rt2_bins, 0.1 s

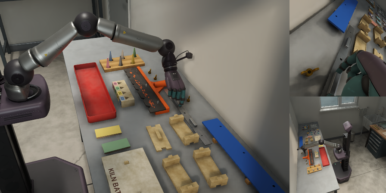R 693 -233 871, 1 -1 -100, -1 -100 1, 29, tips 15 17 124, 15 77 126, 6 45 63, -10 43 55, -22 42 51. Base. Camera 201 -1131 1578, 29 77 -56, 94 -34 1

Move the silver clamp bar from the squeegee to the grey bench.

0 128 128 128 128 128 128 170 128 126 128 128 130 128 128 128 128 128 128 128 128 128 128 128 128 128
